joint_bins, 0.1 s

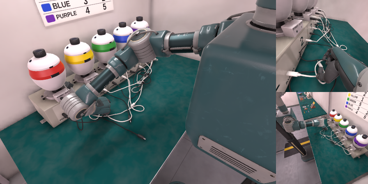R joints 78 -2 -113 73 -117 105 12, 547 23 26, 45 -10 -88, -21 -98 1, 14, tips 17 26 107, 17 68 107, 7 43 74, -10 40 66, -21 39 59. Torso joints 703. Base. Camera 63 287 538, 51 -59 -62, -77 -64 -3

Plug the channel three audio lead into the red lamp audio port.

121 128 132 124 120 128 125 36 128 128 128 128 128 128 128 128 128 128 128 128 128 128 128 128 128 128 128
